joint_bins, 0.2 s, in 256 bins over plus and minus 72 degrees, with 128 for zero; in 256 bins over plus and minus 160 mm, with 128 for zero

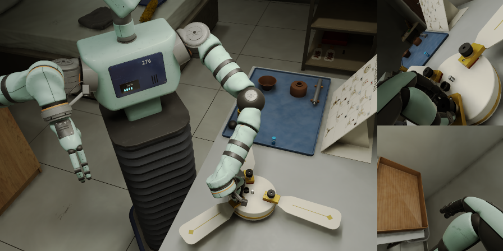R joints 99 79 -64 109 118 -101 85, 471 -241 1336, 0 0 -100, 100 0 0, 81, tips 13 -10 103, 18 89 104, 3 90 105. L joints 67 28 -86 68 128 -129 -130, 436 185 900, 0 0 -100, 63 -78 0, 20, tips 14 -22 104, 18 -55 106, 4 -54 105. Torso joints 372. Base. Camera 1104 -167 1938, -71 22 -67, 38 92 -10

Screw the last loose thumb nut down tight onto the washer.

128 128 128 128 128 128 128 255 128 128 128 128 128 128 128 128 128 124 132 130 147 104 124 105 16 129 133 129 129 124 130 128 127 128 128 128 128 128
